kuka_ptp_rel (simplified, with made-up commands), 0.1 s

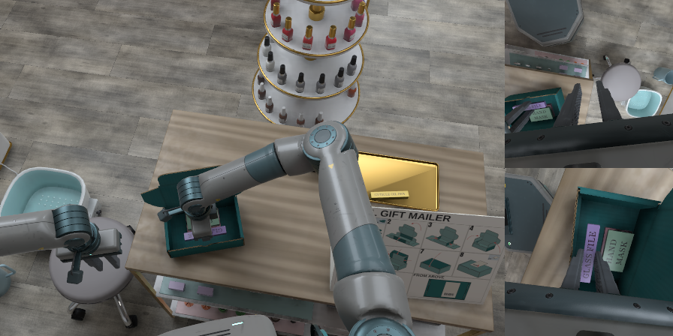R joints 81 11 -113 98 -103 67 2, 518 17 71, 0 0 -100, 100 -2 0, 21. L joints 105 51 -124 135 -99 68 -100, 432 257 215, 0 0 -100, 5 100 0, 30. Torso joints 834. Base. Camera 34 -37 1339, 46 -8 -88, -20 -98 -1

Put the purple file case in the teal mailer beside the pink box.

R: PTP_REL {A1 -0.90, A2 -0.33, A3 -0.28, A4 -1.11, A5 -0.55, A6 -0.48, A7 -0.36}
R: GRIP(12.1)
L: PTP_REL {A1 0.00, A2 0.05, A3 -0.02, A4 0.00, A5 -0.02, A6 -0.01, A7 -0.04}
